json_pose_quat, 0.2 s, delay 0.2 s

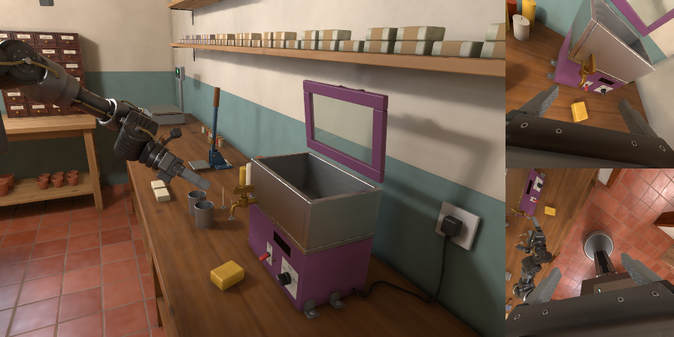R 381 70 650, 0 0 -100, 0 -100 0, 110. L 503 397 241, 81 26 -52, 51 -75 41, 110. Camera 890 -292 592, -32 88 -36, 94 35 3
{"right": {"position": [0.381, 0.070, 0.650], "rotation": [0.001, 1.000, 0.001, 0.000], "gripper": 0.110}, "left": {"position": [0.503, 0.397, 0.241], "rotation": [0.047, 0.800, 0.349, 0.486], "gripper": 0.110}}

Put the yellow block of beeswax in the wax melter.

{"right": {"position": [0.380, 0.070, 0.650]}, "left": {"position": [0.514, 0.380, 0.229], "rotation": [0.030, 0.811, 0.367, 0.455], "gripper": 0.089}}
